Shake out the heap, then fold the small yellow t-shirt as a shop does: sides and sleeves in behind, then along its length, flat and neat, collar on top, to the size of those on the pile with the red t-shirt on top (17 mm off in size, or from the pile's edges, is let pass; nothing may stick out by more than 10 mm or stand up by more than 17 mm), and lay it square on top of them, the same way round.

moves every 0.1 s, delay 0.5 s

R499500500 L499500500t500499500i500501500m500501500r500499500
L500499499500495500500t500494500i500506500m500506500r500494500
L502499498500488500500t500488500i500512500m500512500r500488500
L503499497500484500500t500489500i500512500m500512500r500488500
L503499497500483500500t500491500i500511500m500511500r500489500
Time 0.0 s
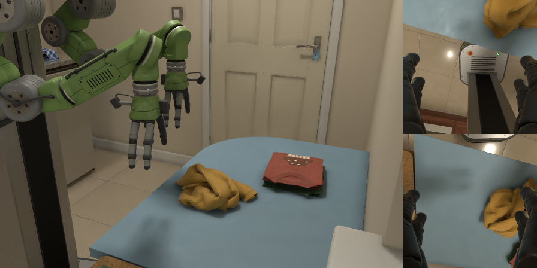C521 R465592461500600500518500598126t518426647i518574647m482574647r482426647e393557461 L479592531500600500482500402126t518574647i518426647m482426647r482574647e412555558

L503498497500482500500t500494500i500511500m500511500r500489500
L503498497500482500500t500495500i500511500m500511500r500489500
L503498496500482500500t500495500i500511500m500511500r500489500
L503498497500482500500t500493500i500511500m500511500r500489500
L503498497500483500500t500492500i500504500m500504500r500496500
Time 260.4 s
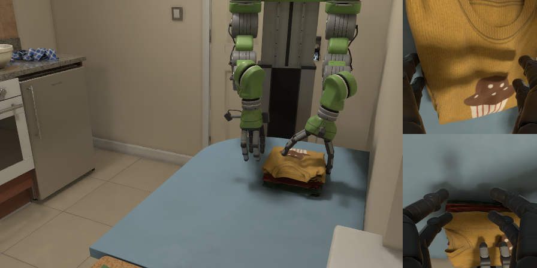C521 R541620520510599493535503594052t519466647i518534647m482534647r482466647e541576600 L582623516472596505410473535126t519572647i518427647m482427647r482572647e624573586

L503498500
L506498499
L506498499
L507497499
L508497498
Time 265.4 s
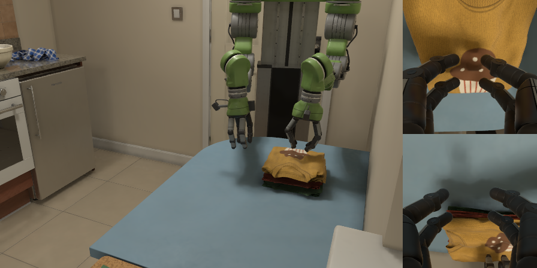C521 R532614529511598486535510593052t519466647i518534647m482534647r482466647e537580609 L580616527491600498407492535025t519520646i518479646m482479646r482521647e619572595

L498502506t500496499i500506499m500505499r500494499
L498501506500500499500t500501501i500499501m500498501r500501501
L499501506500500499500t500497500i500505499m500505499r500495499
L499502506500500498500t500501501i500498501m500499501r500503501
L499503506t500498499i500503499m500503499r500497499
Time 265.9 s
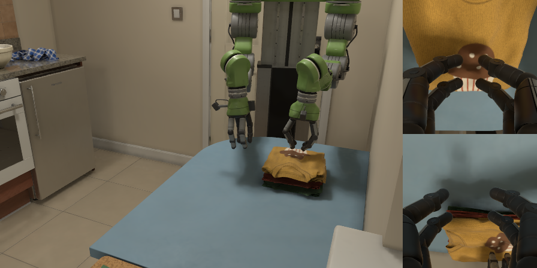C521 R532614529511598486535510593052t519466647i518534647m482534647r482466647e537580609 L579617530494600498406495535020t519518646i518482646m482482646r482517646e618573597

L499508504t500501501i500498501m500498501r500503501
L499515503i500498501r500502501
L499518502t500501501
L500517501499500500500
L500510501
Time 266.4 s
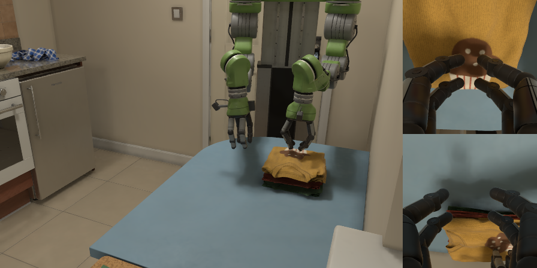C521 R532614529511598486535510593052t519466647i518534647m482534647r482466647e537580609 L578618532496600498406498535015t519517646i518485646m482484646r482515646e618573599

L501501501
L501486501
L500475499i500499500
L496479489
L491491478499500500500
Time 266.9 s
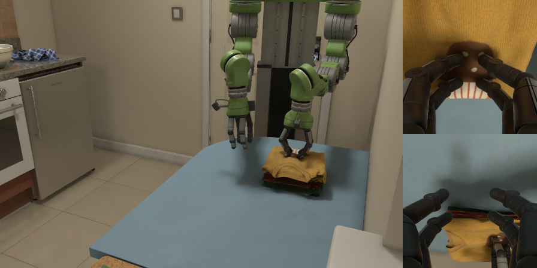C521 R532614529511598486535510593052t519466647i518534647m482534647r482466647e537580609 L577626533497600497406498535017t519517647i518484646m482483646r482516646e618578600

L489498472
L490500473499500501500
L494506483
L498513494
L501516500
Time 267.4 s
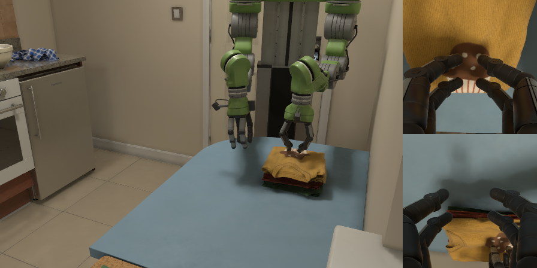C521 R532614529511598486535510593052t519466647i518534647m482534647r482466647e537580609 L576619529497600497406498535018t519517647i518483647m482483646r482517647e617574598

L501515501
L501510501
L501502501
L501488501
L500476499
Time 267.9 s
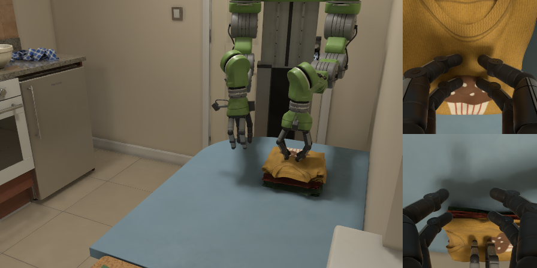C521 R532614529511598486535510593052t519466647i518534647m482534647r482466647e537580609 L573623520496600496406498535018t519517647i518483646m482483646r482517647e612571589

L496479489499500500500
L492490478
L489498473499500500500
L489500473498500501500
L493506483
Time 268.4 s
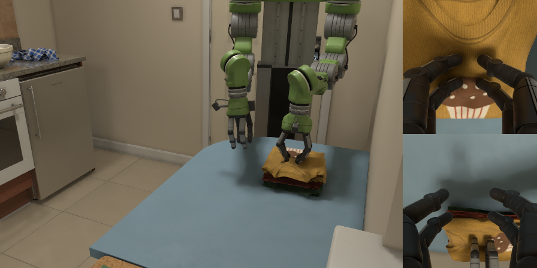C521 R532614529511598486535510593052t519466647i518534647m482534647r482466647e537580609 L573621520496600496406498535018t518517647i518483646m482483646r482517647e612570589

L498512495
L501516501
L501516502
L501510501
hold
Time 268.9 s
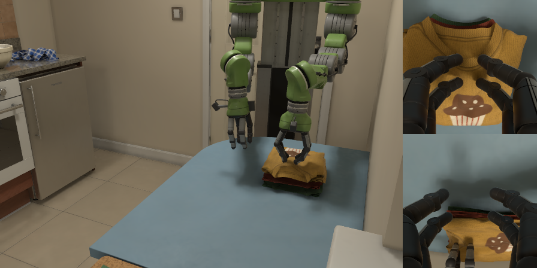C521 R531614529511598486535510593052t519466647i518534647m482534647r482466647e537580609 L568620507496600494406498535018t519517647i518483646m482483646r482517647e608562579

hold
L502503501
Lr500502501
Lm500500501
hold
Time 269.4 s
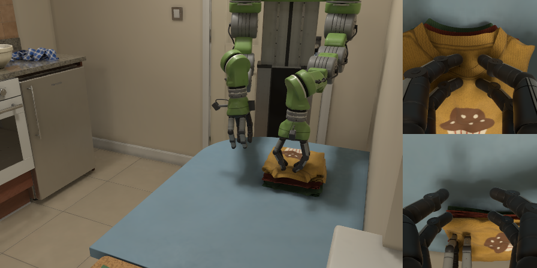C521 R532614529511598486535510593052t519466647i518534647m482534647r482466647e537580609 L568625507495600494406498535018t518517647i518483646m482483646r482516646e608564579

Lr500502501
R501500500
R502500500
R502499500 Lr500502502
R501499500 Lr500503502
Lm500499500
L501503502
L501499502
L501491502
